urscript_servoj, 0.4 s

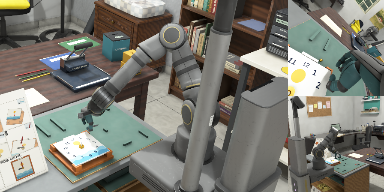R joints 19 41 54 123 78 -52 -59, 451 157 74, 0 1 -100, 96 -27 0, 15, tips 14 20 91, 14 59 91, 5 36 62. Torso joints 532. Base. Camera -593 960 974, 60 -63 -49, -68 -73 10
servoj([0.3256, 0.7241, 0.9445, 2.1489, 1.3657, -0.9049, -1.0224])
rq_move(208)
set_thumb([0.014, 0.020, 0.091])
set_index([0.014, 0.059, 0.091])
set_middle([0.005, 0.036, 0.062])
set_torso([0.532])
set_base([0.000, 0.000, 0.0000])

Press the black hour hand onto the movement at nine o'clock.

servoj([0.5624, 0.6711, 0.8556, 2.1395, 1.1249, -0.3114, -1.5417])
rq_move(207)
set_thumb([0.014, 0.020, 0.090])
set_index([0.015, 0.059, 0.092])
